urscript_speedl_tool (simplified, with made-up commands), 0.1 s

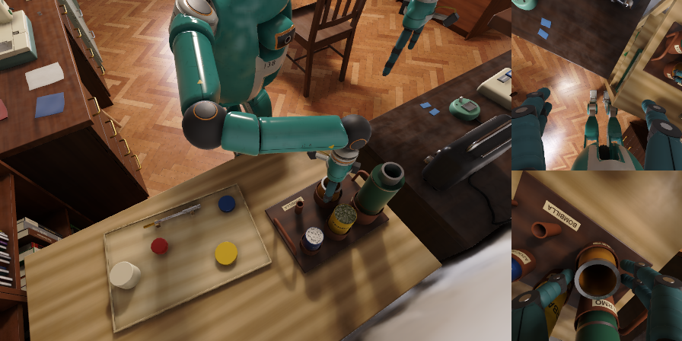R 191 658 360, 1 100 0, 39 -1 92, 66, tips 0 -42 145, 12 41 146, -12 41 147. L 375 450 647, 0 100 0, -61 -1 -79, 126, tips 0 75 145, 12 -74 147, -12 -74 147. Base. Camera 742, -3 84 53, 100 3 0

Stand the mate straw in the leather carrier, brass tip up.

right: speedl(in_tool([-0.001, 0.000, -0.050, 0.00, 0.00, 0.00]), a=5)
right: rq_move(120)
right: set_thumb([0.000, 0.000, 0.000])
right: set_index([0.000, 0.000, 0.000])
right: set_middle([0.000, 0.000, 0.000])
left: speedl(in_tool([0.000, 0.000, 0.000, 0.00, 0.00, 0.00]), a=5)
left: rq_move(0)
left: set_thumb([0.000, 0.000, 0.000])
left: set_index([0.000, 0.000, 0.000])
left: set_middle([0.000, 0.000, 0.000])
set_base([0.000, 0.000, 0.00])
